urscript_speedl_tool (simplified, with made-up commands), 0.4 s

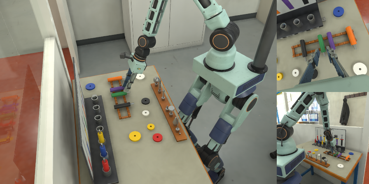R -102 879 1023, -42 90 -10, -23 0 97, 31. Base. Camera 946, -3 67 74, 100 4 0

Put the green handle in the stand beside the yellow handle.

speedl(in_tool([-0.025, -0.001, 0.054, -0.01, -0.01, -0.01]), a=5)
rq_move(198)
set_base([0.000, 0.000, 0.000])
